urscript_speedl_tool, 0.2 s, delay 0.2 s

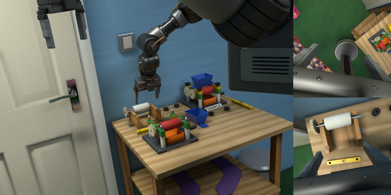R -55 467 1276, -15 93 35, 91 0 41, 98. L -228 93 791, 0 100 0, 53 0 85, 110. Base. Camera 611, -4 34 94, 99 12 0

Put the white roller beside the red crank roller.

speedl(in_tool([0.105, -0.008, 0.094, 0.00, 0.09, 0.01]), a=5) # right
rq_move(29) # right
speedl(in_tool([0.000, 0.000, 0.000, 0.00, 0.00, 0.00]), a=5) # left
rq_move(0) # left
set_base([0.000, 0.000, 0.00])
